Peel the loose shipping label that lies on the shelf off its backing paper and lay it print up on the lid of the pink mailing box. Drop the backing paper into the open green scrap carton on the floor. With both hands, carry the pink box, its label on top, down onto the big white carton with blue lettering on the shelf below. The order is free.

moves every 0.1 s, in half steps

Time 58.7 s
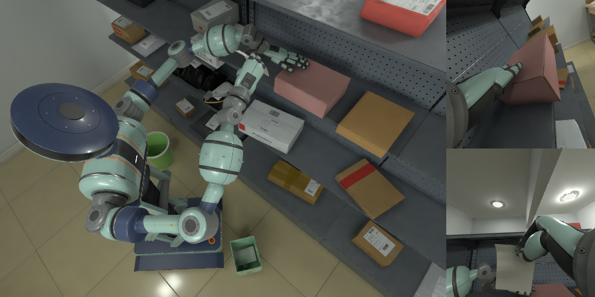C558 R507640423513532594557420519000t515542623i517552624m506545562r490543555e459678304 L540703474523597495406523524033t556396574i527354594m504343597r483353595e428685494

R496542520511502476500t503516494i502486494 L440508542i499503504m500505507
R498542518511502476500i503486494 L440508540i499504505m500506507r499503504
R499542516511502476500t503514495i502487495 L441508538i499504505m500507508
R499542516511502476500 L441508538m500508509r499503503
R499542516511500478500 L440510540r499503503
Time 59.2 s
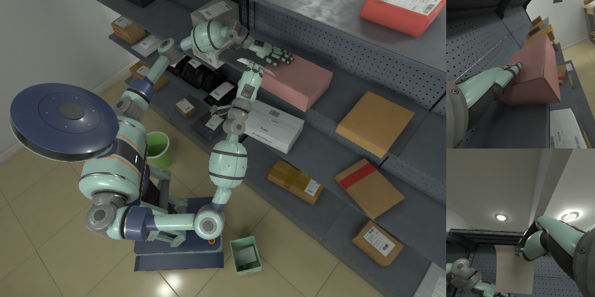C558 R508650427521517596538408508000t514542623i517552625m506545562r490543555e463705313 L526702483523597495406524524031t556396574i527356596m504344599r482355597e415688504

R500540518511500478500 L440510542i499504504m500508509r499503503e479504512
R501536523511502480500 L442512541i499504504e479502510
R501534531508502481500 L440512540m501509509r499503503
R505528542505500485500 L440512540i499504504r499503503
R509522553504500491500e494498556 L440512540m501509509
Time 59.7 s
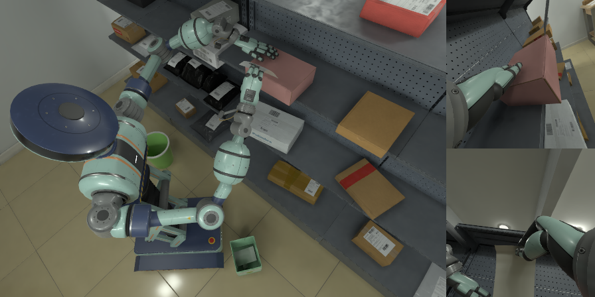C558 R510659435523506597522402501000t514542624i517552625m506545562r490543555e461720324 L511702492524597495406524524030t556396574i527357597m504346600r482356598e401691511

R511514562e495478558 L442512541
R511510570e497460561 L440512542i499504505m501509509r499502503
R509510574500500500500e495448558 L442512541i500503504m501509510
R507512571t504516493i503486493e495442562 L445512537i500504504
R507508563e490438555 L457512529i500503504r499502502
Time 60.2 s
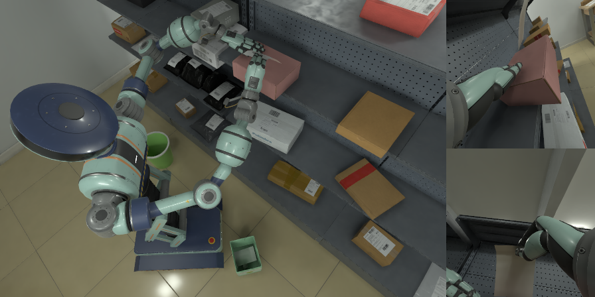C558 R514662453523505597521402500000t515542623i518551624m506545562r490543555e459714340 L497702501524597495406525524029t556396574i527357598m504346601r482356599e388694514

R507508553t503514494i502488494 L471512520i499503503r500503502
R502506537i500487495 L483514511r500502502
R497504522 Lr500501501
R496504509 Lm500510510
Li499503503
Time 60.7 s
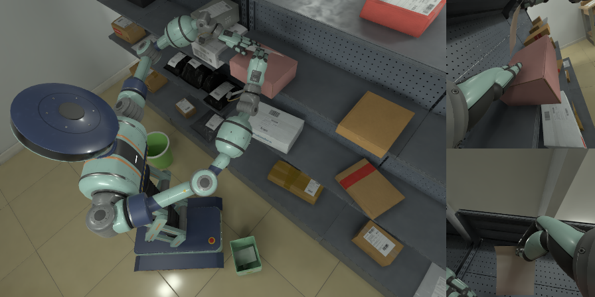C558 R516663460524505597521402500000t514542623i517551625m506545562r490543555e456706349 L495702503524597495406525524030t556396574i527357597m504346601r482356598e385695515

hold
hold
Lm501511511
hold
R491504504 Lr500501501
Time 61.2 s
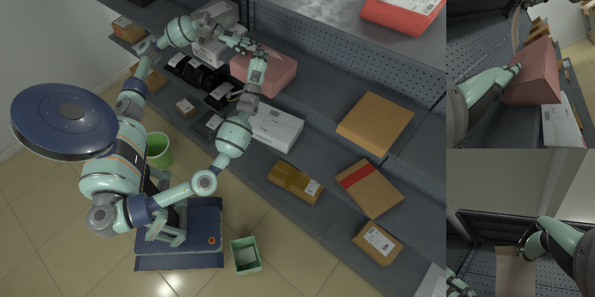C558 R516663460524505597521402500000t514542623i517551625m506545562r490543555e456706349 L495702503524597495406525524030t556396574i527357597m505346601r482356598e385695515

Lm500511511
hold
hold
R494510501501500504500e497484505 Lm500512512
R496522501500500508500e497492503
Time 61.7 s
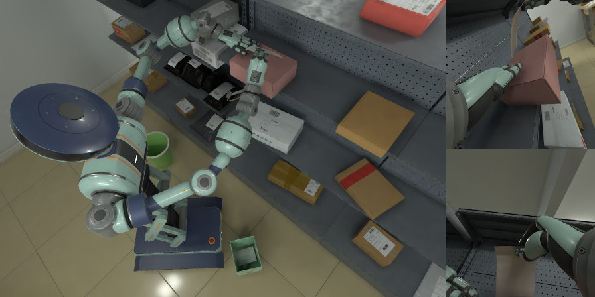C558 R517664460523505597523403500000t514542623i517551625m506545562r490543555e456706349 L495702503524597495406525524030t556396574i527357597m504346601r482356598e385695515

R496532501499500514500e499506506 Lr499500500
R495542505499500516500e494516507
R496544507496502518500
R496544509492502517500t504514494
R496540509489500514500 Lm500513512
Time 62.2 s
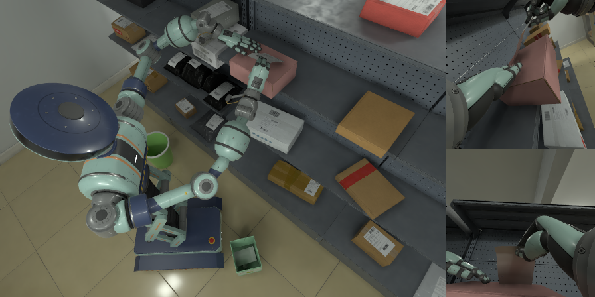C558 R518675461523513597536407503000t514542623i517551625m506545562r490543555e455714349 L495702503524597495406525524030t556396574i527357597m504346601r482355598e385695515

R496536509485500513500 Lr501500500
R494534507482500515500
R490532508482498517500
R486530507484498517500 Lm500513513
R487524505485500513500
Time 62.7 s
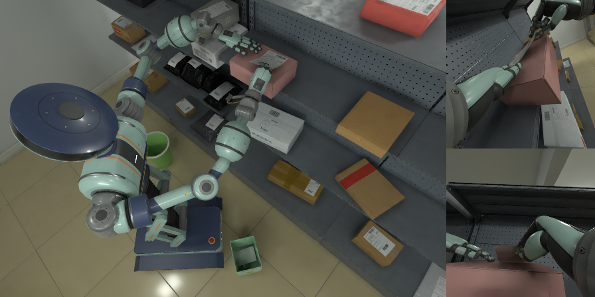C558 R520684463519529594549414517000t514541623i517551625m506545562r490543555e456713348 L495702503524597495406525524029t556396574i527357597m504346601r483355597e385695515

R485520505488500510500 Li499502504
R483512504492500507500
Li499502503
R481504502498500502500 Li499501502
Li499502502
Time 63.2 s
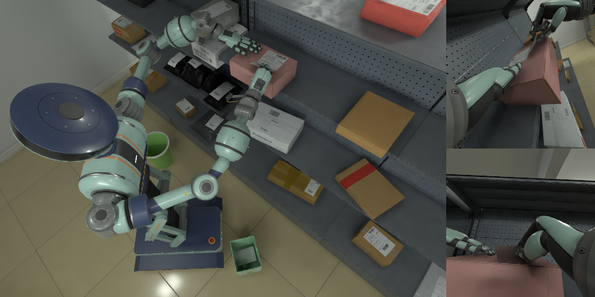C558 R520686463519535592552417521000t515541623i517551625m506545562r490543555e456713348 L495702503524597495406525524030t556396574i527357598m504346601r483355597e385695515

Li499501502m501514513
Rt503511496i501491496 L495512505
R481500502t501504499i500497499 L495500505
R481498504t500499500i500501500 L495486505
R481498502 L495464503i500501500
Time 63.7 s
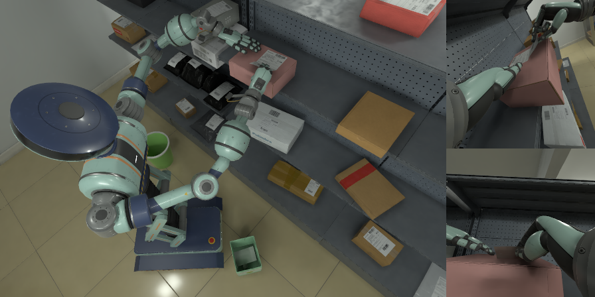C558 R520685463519535592552417521000t514540624i517552625m506545562r490543555e456713348 L495699503522597495406523524026t556396574i526358599m506352608r483355597e386694515

Rt500499500i500501500 L496448499i501499498m499510509
Rt500499500i500501500 L502452492m499501502
R480500500500498500500t500497500i499504500 L512466482500496502500m499491493
Rt501492500i499509500m500499503r500499503 L530484468500492500500m499491492
Rt501489500i499509500m500499504r500499505 L545500452500490500500m500494493
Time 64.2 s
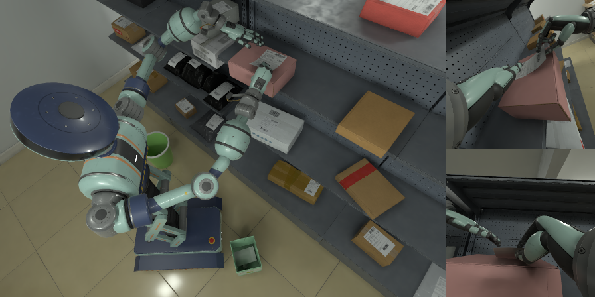C558 R520685463518535592552417521001t514535624i516557625m506544564r490542557e456711347 L500691498521598496404521520027t556396574i527357597m504351607r483355597e393690513

Rt501489501i499507501m500499508r500499505 L548514449500488500500m500496496
Rt500492501i499504501m500500505r500499505 L540522456500490500500m500496495
Rt501495500m500500503r500499505 L522532474
R478502499m500500502r500499505 L504540491500498498500
Rt501500500m500500502 L494544499m500501500
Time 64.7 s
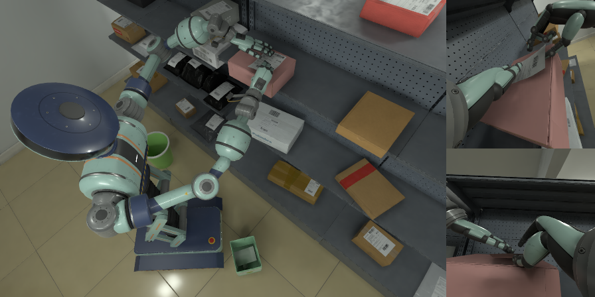C558 R521685463518535592552417521013t515525624i515563626m506544570r490541564e456711347 L508698491521598497403521514028t556396574i527357597m504349606r483355597e399690511

Rm500500502 L494546501m500501500
Rt500501501m500500502 L496540501m500498497
Rt500502501m500500502 L498538502m500503503
Rt501503500m500500502 L500532502m500502501r500501501
Rm500500502 L500526502i500502502m501504505
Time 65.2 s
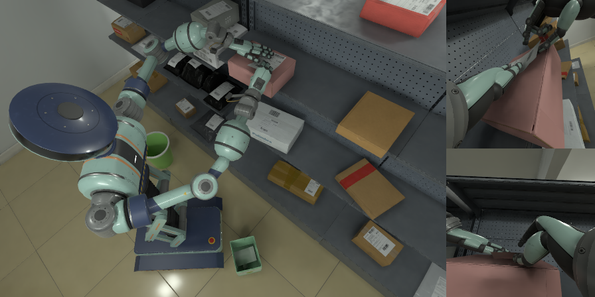C558 R520685463518535592552417521011t515528625i515563626m507543573r490541566e456711347 L507704491527596497405527514032t556396574i526354594m504343598r482353595e395693513

R484504499t501502500 Li501502503m501505505r500503504
R480504496t500502500 Li501502503m501506505r500503504
R479502491 Li501504505r500504505
R478502487
R477500485t501502499e508496481 Lt499500500i500505506m500505504r500505506
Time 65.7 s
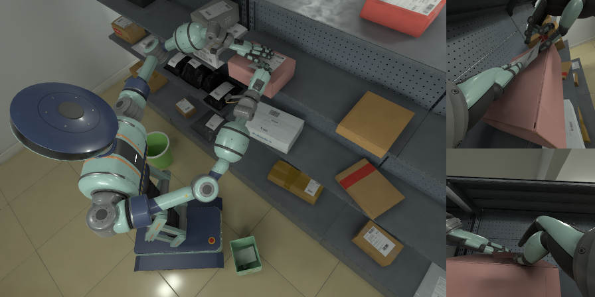C558 R519685462518535592552417521009t514529625i515563626m507543574r490541566e456715346 L508704491527596497405527514033t556396574i528353593m505343596r483352594e395694513

R477500485e509496479 Lm500506506r499506507e539486488
R475498482500500500500t502502499e509496475 Li498505507m499507507
R476498480e508500473 Lm498507508r497507508
R478504487e507496477 Li497507508m498507509r497508508
R483504492e508490481 Li497508509m498507509r497508509
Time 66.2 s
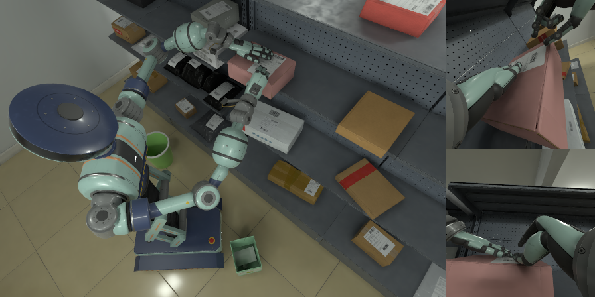C558 R515684456519534592552417520007t515531624i515563626m507543574r490541566e457720342 L508704490527596497405527515032t555396574i528354594m505344597r483354595e395693513

Re507484487 Lm499508510
Lr497508509
R492504507 Lm499508510
hold
Li498507508m499508510
hold
R494504507 Lm499509510
R496506509 Lm499510511
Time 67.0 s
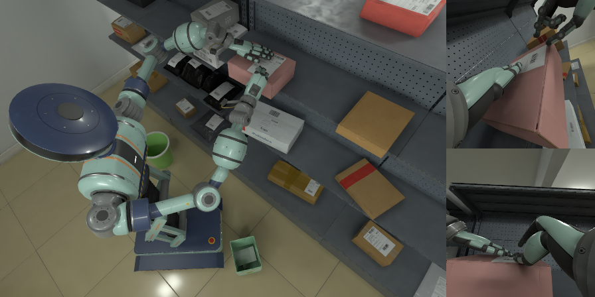C558 R515685455519535592552417521007t515531624i515563626m507543574r490541566e457721341 L508703490528596497405528515031t555396574i527356596m504345600r482355597e395692513

Li497506506
Lm499511512
Li497507506
Li498508507
R492502498 L498522510m499511512r499507506
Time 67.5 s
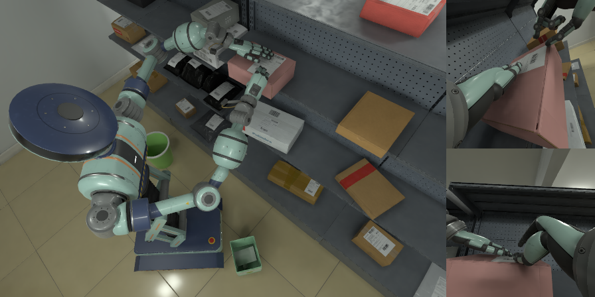C558 R516685456519535592552417521007t515531624i515563626m507543574r490541566e457721341 L508703490528596497405528515030t555396574i526357596m504345601r482355598e394693513

R495502487e514476474 L498512510i499508508r499506506
R497500469e516480456 L498496510i499508508m499511511r499506505
R497494446500500502500e518484438 L498476508m499513512
R496492434e517484430 L499458506m498512511
R495492427 L497444503i500500501m499508507r501498498
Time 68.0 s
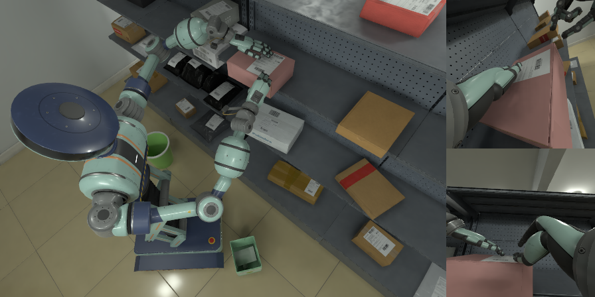C558 R517684444519535592553418520007t515531624i515563626m507543574r490541566e460722329 L508698491523597497404523515020t555396574i525365604m504356612r481362603e398690512

R493492437 L495444497i501495496m499500499r501494495
R491494457 L495458497i501494494m500490490r501494495
R489496477 L496476499i501494494m501488489r501496496
L495490503i501496496
R491502504 Lm501497496
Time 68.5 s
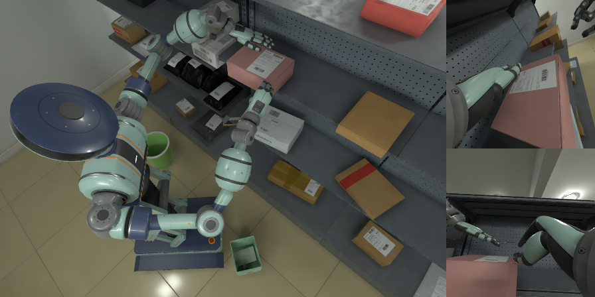C558 R517682433519535592553418520007t515531624i515563626m507543574r490541566e461721318 L508689491521598497403521514029t555396574i526357598m504347603r482355598e401686510

Lm500499498
hold
Lm500499499
hold
R489500502 L496498499
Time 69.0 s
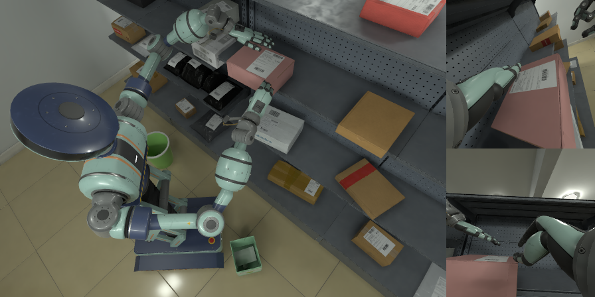C558 R517682433519535592553418520007t515531624i515563626m507543574r490541566e461721318 L508689491521598497403521514029t555396574i527357597m504346601r482355597e401686510

R488498499
R488498499 L497498497
hold
hold
hold
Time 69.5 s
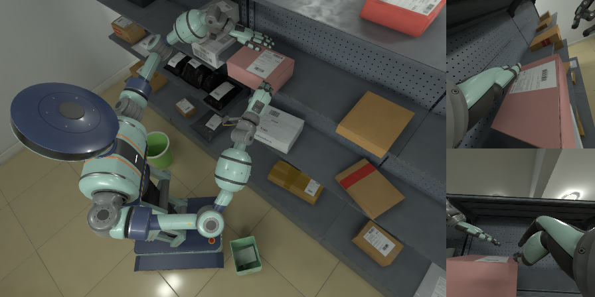C558 R517682433519535592553418520007t515531624i515563626m507543574r490541566e461721318 L508689491521598497403521514029t555396574i527357597m504346602r482355597e401686510

hold
Rt511504500i500511501m499500502r500499501
Rt535520493i498538498m498508529r500497514
Rt548538479i505562486m496549551r497521546
Rt540552464i507564474m496593536r494572550
R489500502t508556456i511543475m499597504r493604517
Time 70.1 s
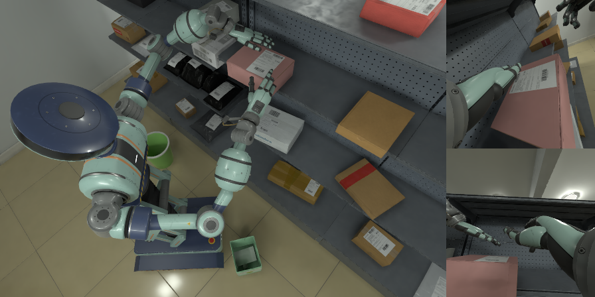C558 R517682433519535592553418520031t569573599i520629610m502608627r486579620e461721318 L508689491521598497403521514029t555396574i527357597m504346602r482355597e401686510

Rt490541467i508521483m502563482r495586488
Rt489521482i505508492
Rt494508493i502504496m501510490r499512489
Rt498502499i501502498r500503496
R491504502500498502500t498500501 L488498499496498499500
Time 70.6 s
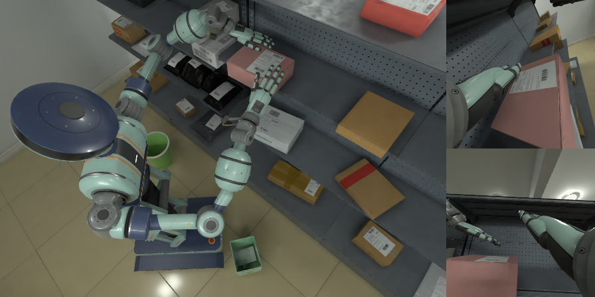C558 R517682433519535592553418520029t557604573i526643597m504652603r482645598e461721318 L508689491521598497403521514029t555396574i527357597m504346602r482355597e401686510

R490506500499498506500t501499501m500502498 L478496499492494498500
R489510495499496512500t499500501 L465496501484490497500
R485516493500492518500 L451494500477486495500
R484522490499490524500 L437496499469482493500
R482526490498490528500t501500500 L429494499465480490500
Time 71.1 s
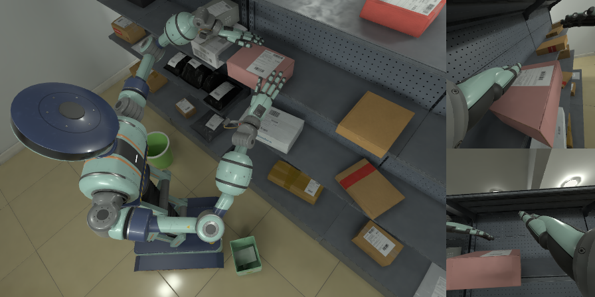C558 R516686430508537592564427524030t556604575i527643597m504654602r482645597e461719313 L496688490527594480404527497029t555396574i527357597m504346602r483355597e390691514

R480526489498488530500 L424494500463478490500
R480528488498488530500t499500500 L422496499461478492500
R481526486498488530500t497501500e504454472 L422496499461478492500
R481526486499490531500e502468480 L422496499463478492500
R485524484499490531500t496502500 L422496499463478492500
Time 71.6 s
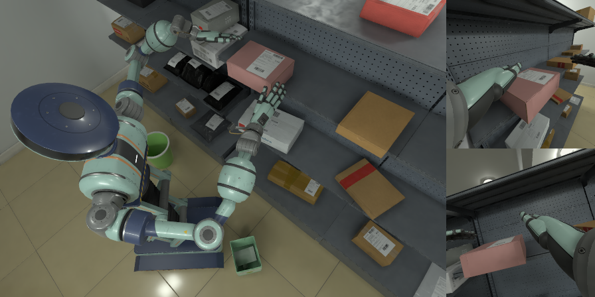C558 R514694426487537592580448532029t554604575i527643597m504654602r482645597e462710304 L476687488542580457410529466029t555396574i527357597m504346602r483355597e367702516

R485524486498490530500t501500500 L425496498463478492500
R484526488498492530500 L427498498461478492500e447534489
R484526490498492530500 L431498497461478492500
R491518496499490531500t502499500 L449502497463480492500
R495512503499490531500t501500500 L471510500463478492500
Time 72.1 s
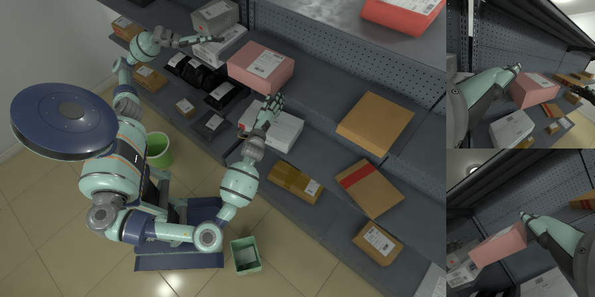C558 R512700423469532590588473540030t556604575i527643597m504654602r482645597e462712303 L461687487559557443423519440029t555396574i527357597m504346602r483355597e346713511

R499504512499490531500 L500516500463478492500
R504498519498490530500t499500500 L522520501463478492500
R507494524498490530500t498501500 L538524502463478490500
R506490528499492531500t497501500 L545524502461478490500e540488515
R504488528500492529500t495502500 L545524500461478492500e549490519
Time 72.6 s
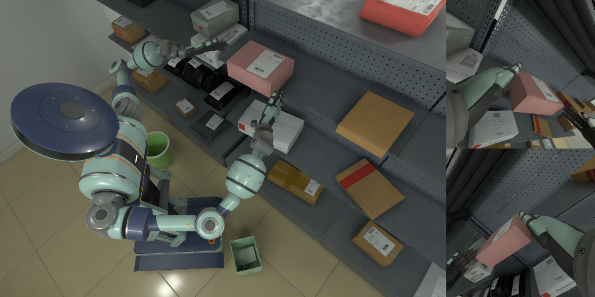C558 R514699429453521586587499548029t554604575i527643597m504654602r482645597e462713314 L471692487575531441438500421029t555396574i527357597m504346602r483355597e343715509

R505488526498492528500t498501500 L545524500463478492500e555488520
R502490521498492526500t502499500 L541522499467480493500
R500492518499492522500t502499500e494476564 L533516499473482492500
R497494512499494516500t501500500e496476556 L523510499481486494500
R497492505500498508500t499501500e495480540 L512506501486490497500
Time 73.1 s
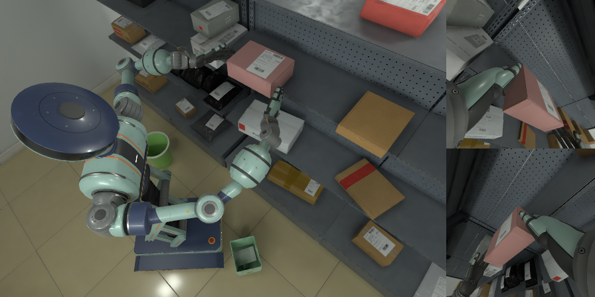C558 R515697434443511581582517555030t555604575i527643597m504654602r482645597e462708325 L481696487585512449451483415029t555396574i527357597m504346602r483355597e350715512

R493494503t501500500 L504500501
R494498499
hold
Rt501500500
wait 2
R495496497t497501500 L495498503
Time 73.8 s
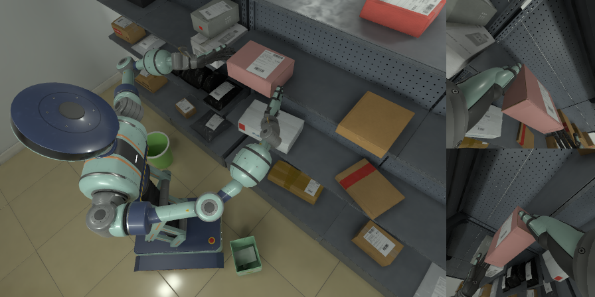C558 R516697435443510582582518555030t557603574i527643597m504654602r482645597e462707326 L482697487586511449452482414029t555396574i527357597m504346602r483355597e352715512

R497496497t496501500 L497498505
Rt497501500 L497498503498500500500
Rt501500500
hold
R493498496
R492498500t501500500 L498496502
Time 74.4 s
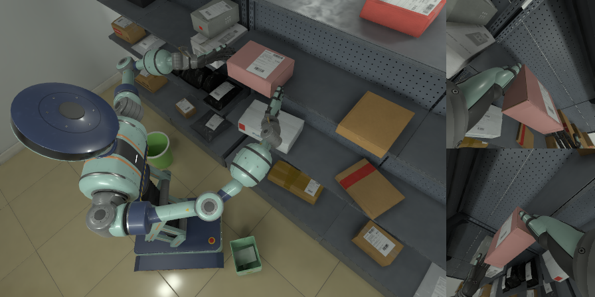C558 R516696435443510582582517555030t556604574i527643597m504654602r482645597e462706327 L482697487586510449452481414029t555396574i527357597m504346602r483355597e352715512

R492498508 L508496502
R491496521 L520498500
R489496532e491476559 L533498499
R486498536t498501500 L539498498
R485496532498500500500e487476559 L534496495
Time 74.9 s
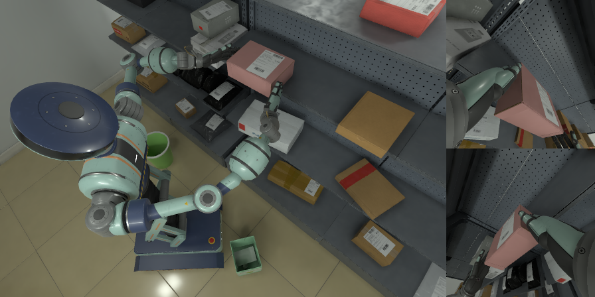C558 R516696441443510581582518555030t557603574i527643597m504654602r482645597e461703333 L488696487586510449452481415029t555396574i527357597m504346602r483355597e359710514

R481500522e489484549 L524498491500500500500
R479494514t501500500e490492535 L517498487
R476494509e492496527 L511496488
R476496507 L506496489i500501501
R478494506t499500500e491496531 L503494488m500503504
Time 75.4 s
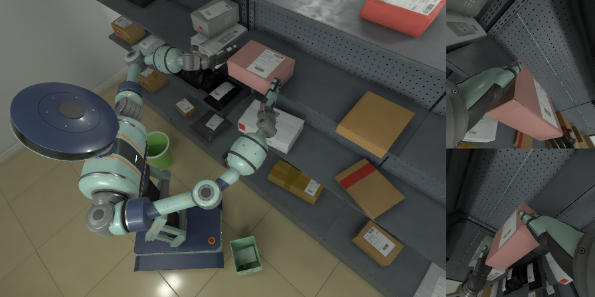C558 R513696446444511582582518554032t557603574i526645595m503656599r482645597e461700334 L495696485586511450453481414032t555396574i527354594m504343598r482354596e364708515

R480490506m502497503e491492533 L500490492m500504505r500501501e532482505
R481484504t498501500i501497503m502496504r500499501e491490531 L498486491i500504505m500505506e534486505
R478478499500498500500t499501500m502496505 L496480491500508498500i500505506r500502503
R471474494500500500500t499501500i501496504r500499502 L491474486500510498500m500506507
R460474485500504498500t499500500 L486474481500514500500i500506507m500507508
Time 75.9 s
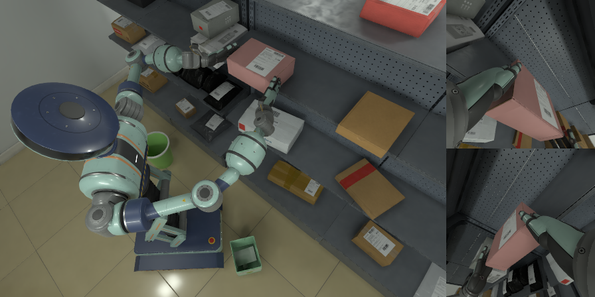C558 R512693445447511584584519551032t556604574i526645595m504656599r482646596e462696330 L494693485586511450452481414032t555396574i526354594m504344598r482354597e365708515

R448478476500508498500i501497504m502494507 L479478473498518500500m500508509
R437484470500508500500t497501500i501497504r500499501 L472484467498520498500i501506507m500508509r500502502
R429488468500510500500t499500500i501496504 L467490462500522498500m500508509
R420494462500510498500t501500500i501496505m502494507 L461496455500524498500i501506506m500508509r500501500
R411498456500510498500t503499500m502494507r500500499 L455500445498524500500
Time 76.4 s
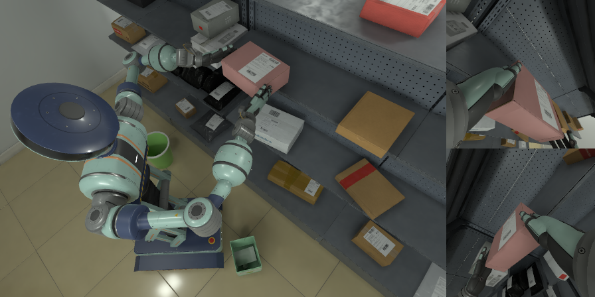C558 R500691435460510591591518538030t555604574i527644596m504655600r482645598e460679308 L487691477578511438441482422030t555396574i527356597m504346601r482356599e360710514

R406502453500508498500t501500500i501496505m502493507 L448504440498524500500m500508508r500499499
R404504451500506498500r500499500 L444508437498522500500i500505505
R409506458500504500500t501500500r500500501e472458467 L449506442498520498500
R421506468500502500500m501494506e483482474 L458504448500518498500
R441504481500498500500m501494507 L470504461500516500500i501504504
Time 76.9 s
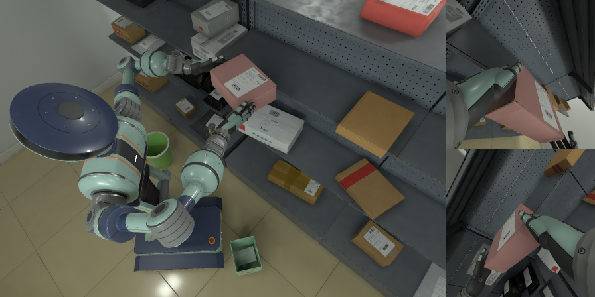C558 R482693420473511596595518524029t557603574i527643598m505653602r482645597e445652298 L475693463569511429431482430029t555396574i527358598m504347602r482355598e352714512

R457502491500496502500r500500499 L480504471
R471500502t498501500i500498503r500500499 L488500481498510500500i501504504
Ri500498502m501494506 L493498486
Ri500498502m501494506 Li500504505
R485496511t501500500 Li500504505
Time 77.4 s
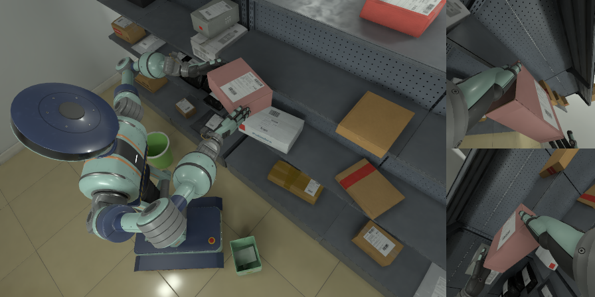C558 R479694417476511596596519522029t556604574i527642598m504653603r483643600e442648297 L472693461567511427429481432030t555396574i527357596m504346601r482355598e351715512

Li500505506
Rt499500500 Lm501508509
R483500511t497501500i500499500m502496504 L496500491i500505505
R483506513i500499500e531556490 L496506491e531496509
R485514513t496501500i500499499e531564490 L496516491e531506509
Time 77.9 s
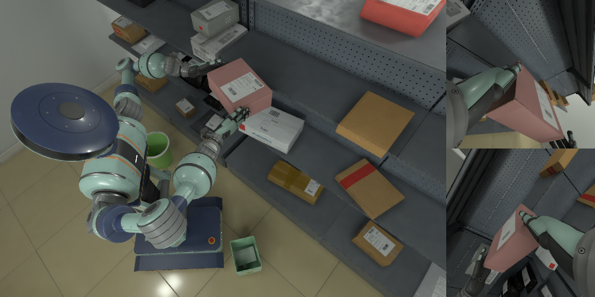C558 R478694417476511596596519522028t555604574i527642599m504652603r483643601e443649297 L472694461567511427429481432030t555396574i527357597m504346601r482355598e351716512

R485524511t501500500i500500499e530572492 L496524491m500509509e530514511
R485528511i501500498e528576492 L498528491e530516511
R485538511i501501497r500503496e528584492 L496536489m500509509e528522510
R485542513i501502496m502496504r500503495e530588494 L496542489i500504505e528528510
R485548513i501502495e532590495 L496548491e527530508
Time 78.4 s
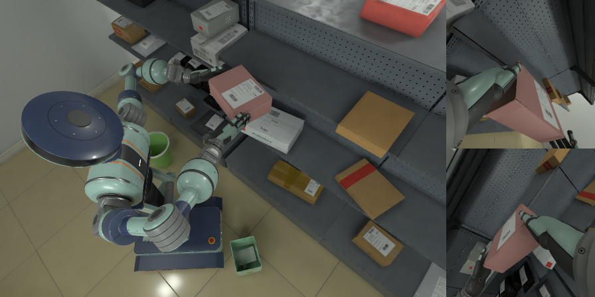C558 R479704417476511596596519522029t556604574i527643598m504653602r483643600e443659297 L472705460567511427429481432029t555396574i527357597m504346602r482355598e351726512

R485548513i501503494m502496505r499503495e532590495 L496546491m501509509e525528507
R485544511i501503494m502495506r499502495e530588492 L496544491e527526510
R486542509i501501495e528588492 L498544491i500503504e527528510
R486540509i500499502r500499499e528586492 L498542491e528530510
R486538509i499495507m503492509r500500499e528584492 L496538491i499504505e527526510
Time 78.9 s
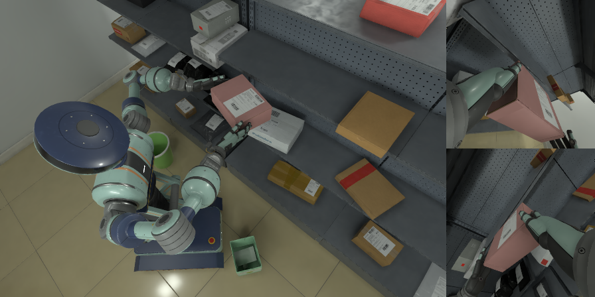C558 R478717417475511596596519523032t556604574i528646591m504656599r482646595e444672297 L472717460567511427429481432029t555396574i527357598m505347602r482355598e351738512

R486536509502492498500i499498506m503491510r501498503e526582491 L495536493i499503503m500508509e527524510
R485536511i499498504r501498504e526582493 L495536493e527526510
R485538511i499498504m503491510e528582494 L496540491i500503502m500507508e527528510
R487536512m503491510r500499501e528580492 L498538491i500504504e527524510
R488536510i499497503m503491510r500501500e526580491 L498536491i500503502m501507507e527522510
